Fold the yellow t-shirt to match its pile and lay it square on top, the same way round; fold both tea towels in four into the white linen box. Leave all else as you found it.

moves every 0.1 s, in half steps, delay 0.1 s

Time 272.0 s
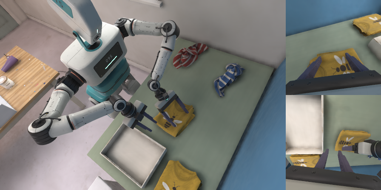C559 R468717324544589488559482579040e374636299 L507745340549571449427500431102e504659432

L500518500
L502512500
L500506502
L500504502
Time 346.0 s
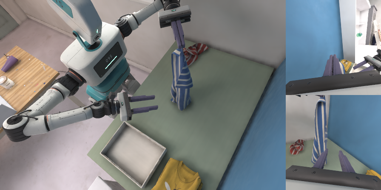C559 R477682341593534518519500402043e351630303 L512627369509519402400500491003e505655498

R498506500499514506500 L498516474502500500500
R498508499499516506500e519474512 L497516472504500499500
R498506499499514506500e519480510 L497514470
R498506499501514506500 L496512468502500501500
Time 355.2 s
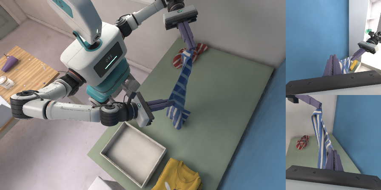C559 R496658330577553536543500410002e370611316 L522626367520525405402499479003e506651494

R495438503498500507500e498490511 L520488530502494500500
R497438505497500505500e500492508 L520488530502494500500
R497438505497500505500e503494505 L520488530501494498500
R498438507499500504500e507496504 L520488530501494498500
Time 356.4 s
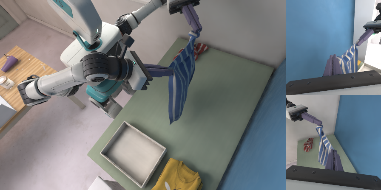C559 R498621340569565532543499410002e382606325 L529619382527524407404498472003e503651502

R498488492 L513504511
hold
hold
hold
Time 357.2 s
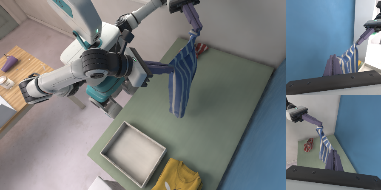C559 R498621341569565533543500410002e383605325 L529619382527524407404499472003e503651502

hold
hold
hold
hold
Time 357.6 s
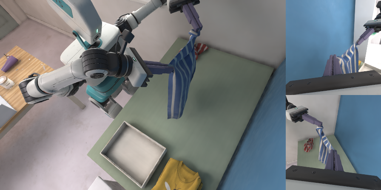C559 R498621341569565533543500410002e383605325 L529619382527524407404499472003e503651502

hold
hold
hold
hold
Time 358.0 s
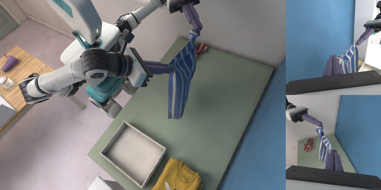C559 R498621341569565533543500410002e383605325 L529619382527524407404499472003e503651502

hold
hold
hold
hold
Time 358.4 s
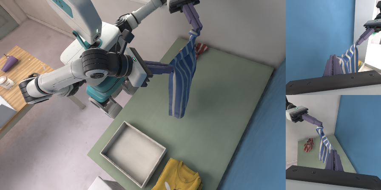C559 R498621341569565533543500410002e383605325 L529619382527524407404499472003e503651502

hold
hold
hold
hold
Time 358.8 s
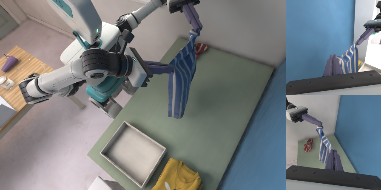C559 R498621341569565533543500410002e383605325 L529619382527524407404499472003e503651502

hold
hold
hold
hold
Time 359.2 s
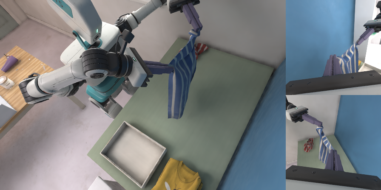C559 R498621341569565533543500410002e383605325 L529619382527524407404499472003e503651502

hold
hold
hold
hold
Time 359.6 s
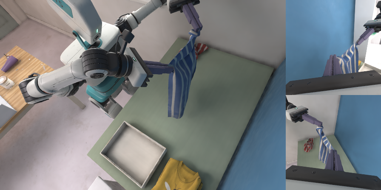C559 R498621341569565533543500410002e383605325 L529619382527524407404499472003e503651502

hold
hold
hold
hold
hold
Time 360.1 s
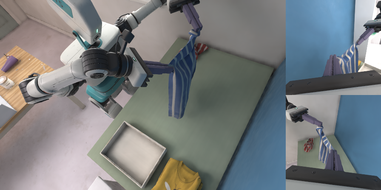C559 R498621341569565533543500410002e383605325 L529619382527524407404499472003e503651502

hold
hold
hold
hold
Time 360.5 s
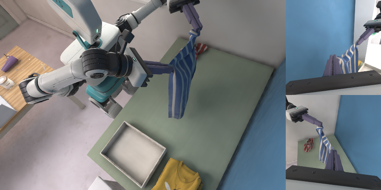C559 R498621341569565533543500410002e383605325 L529619382527524407404499472003e503651502

L507506504504496499510
R498494490 L504506499504496499519
L503506497
R499494494 L501506498503496497526
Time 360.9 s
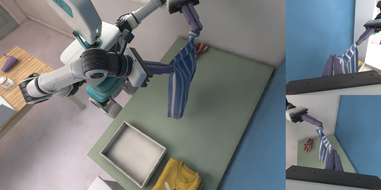C559 R498620339569565532542499409002e382606325 L530619382528525407404499471022e503651501

R501498504 L493500498
R503500505 L498498507502500500504
R503498503 L499492529
R502496501 L496484550500500500504
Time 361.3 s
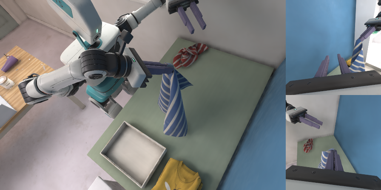C559 R498620340569564532543500410002e382606325 L529619384529526408404500470036e502651503

R500494502 L491480556
R501494504 L492484551
R503494503501500498500 L490498533
R503490505503502495500 L488514517502500501500
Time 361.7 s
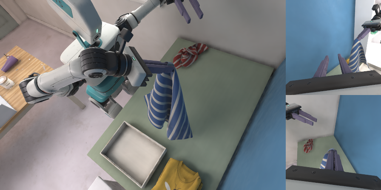C559 R499618340570564533543500410002e383605325 L527616395529525408404500470040e499652509

R506488507502502493500 L487532507504500501500
R508486508502502493500 L487550505504500501500
R510484508504502493500 L489564505
R511482510504502493500 L489574505502500501500
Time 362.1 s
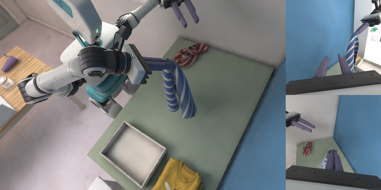C559 R500615342573559533541500409002e382605325 L524626396529528408405500470040e496656514

R511482510502502493500 L490578502
R511484510502502493500 L492580500504500501500
R510486506504502491500 L491576498504502501500
R507488504504502491500 L493568496504502501500
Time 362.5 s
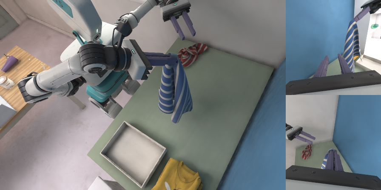C559 R503612344577554533540500408002e382605325 L522643396528530409405500470040e490661521

R507488502502502493500 L494564493504504501500
R509488502502502493500 L492560492504506501500
R509490504502502493500 L491558490504506501500
R509492502504502493500 L491558488504506501500
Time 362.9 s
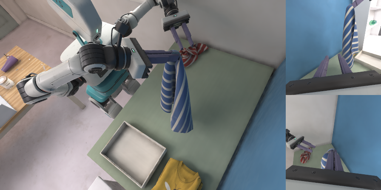C559 R504609345580549533538500408002e381605325 L520657394525533409404500474040e488663524

R508492500504502493500 L488558486504506501500
R510494498502502493500 L488558482504506501500
R510494498502502491500 L487556480502506501500
R508494498502502491500 L485554481502506501500
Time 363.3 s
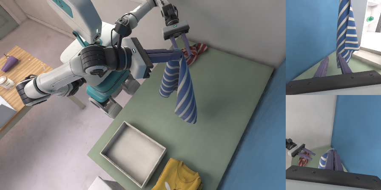C559 R507608345584544533537500407002e380606323 L518670391520535409402500478040e488665524

R505496497503502495500 L486544485504504501500
R505498497501502498500 L491532490
R504498499501500498500 L497516495
hold
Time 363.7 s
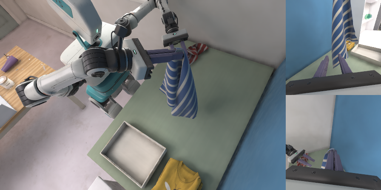C559 R508607344585541533536500407002e380607323 L516677388519537409402500480040e490665522

hold
hold
L500500500500502500500
hold
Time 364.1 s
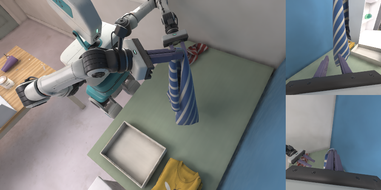C559 R508607344585541533536500407002e380607322 L516677388518537409402500481040e490665522

hold
hold
hold
hold
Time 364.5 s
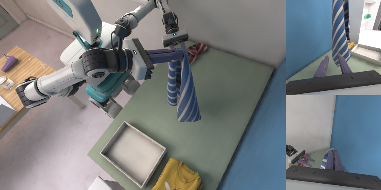C559 R508607344585541533536500407002e380607323 L516677388518537409402500481040e490665522

hold
hold
hold
hold
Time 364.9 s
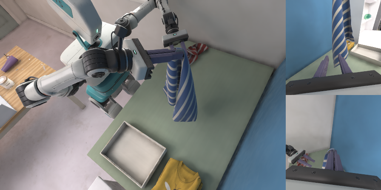C559 R508607344585541533536500407002e380607323 L516677388518537409402500481040e490665522

hold
hold
hold
hold
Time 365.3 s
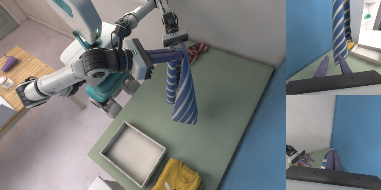C559 R508607344585541533536500407002e380607323 L516677388518537409402500481040e490665522

hold
hold
hold
hold
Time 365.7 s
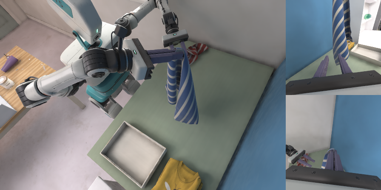C559 R508607344585541533536500407002e380607323 L516677388518537409402500481040e490665522

hold
hold
hold
hold
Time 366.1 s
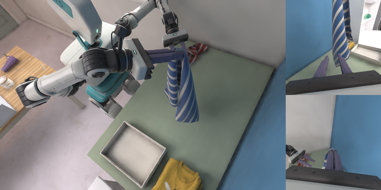C559 R508607344585541533536500407002e380607323 L516677388518537409402500481040e490665522

hold
hold
hold
hold
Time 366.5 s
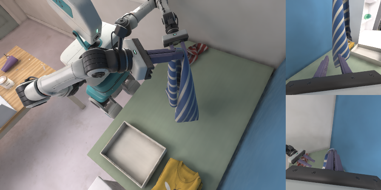C559 R508607344585541533536500407002e380607323 L516677388518537409402500481040e490665522

hold
hold
hold
hold
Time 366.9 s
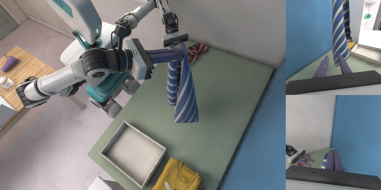C559 R508607344585541533536500407002e380607323 L516677388518537409402500481040e490665522

hold
hold
hold
hold
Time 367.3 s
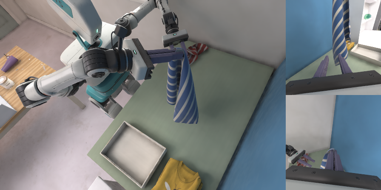C559 R508607344585541533536500407002e380607323 L516677388518537409402500481040e490665522

hold
hold
hold
hold
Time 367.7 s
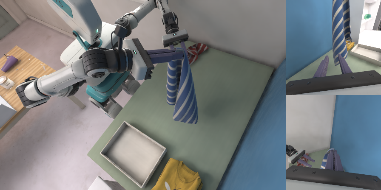C559 R508607344585541533536500407002e380607323 L516677388518537409402500481040e490665522

hold
hold
hold
hold
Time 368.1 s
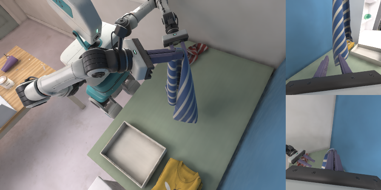C559 R508607344585541533536500407002e380607323 L516677388518537409402500481040e490665522

hold
hold
hold
hold
